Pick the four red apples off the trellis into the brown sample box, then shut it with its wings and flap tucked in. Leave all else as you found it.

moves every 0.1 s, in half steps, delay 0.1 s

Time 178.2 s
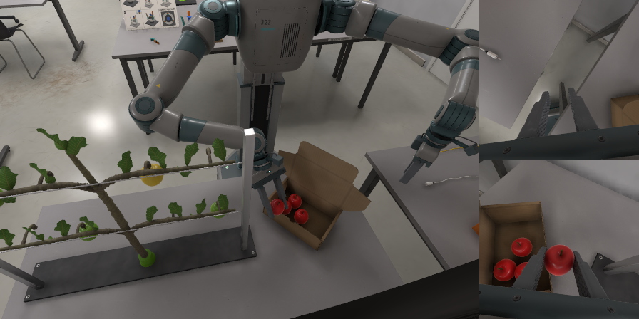C549 R539694358534581452418501443050e433625406 L646676383500600500436500423036e686595458

R648492488497478500500e626500462
R620500489499478499500e602498472
R593506491499478499500
R556506492499484499500
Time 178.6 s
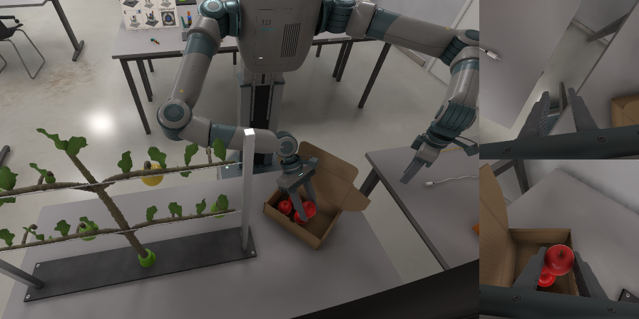C549 R564693356539580455425500434050e454625399 L646676383500600500436500423036e686595458

hold
R508498500500496500500
hold
hold
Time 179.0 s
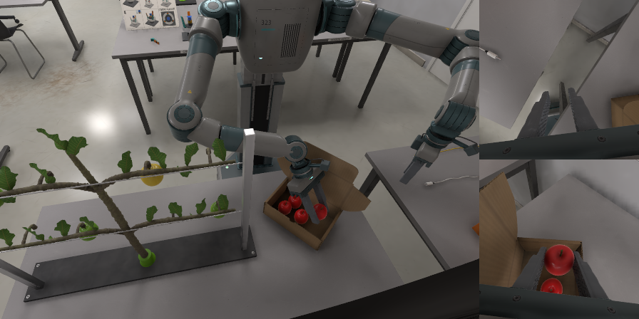C549 R571694354542580458430500429050e460625397 L646676383500600500436500423036e686595458

hold
R507498512500482500500
R518500522500464500500
R528500537500442500500
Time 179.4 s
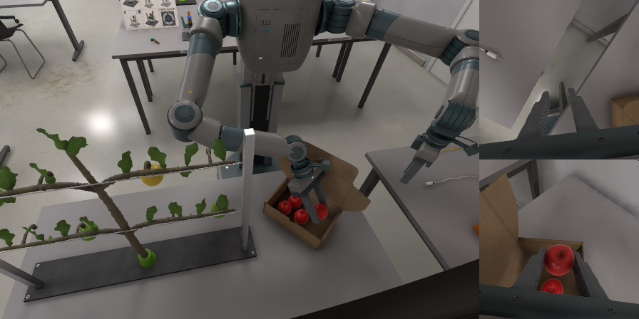C549 R572694355543580459432500427050e460625397 L646676383500600500436500423036e686595458

R534506546501430499500
R530520541501432499500e511466488
R522542532501446499500e524486492
R512570519500466497500e526518502
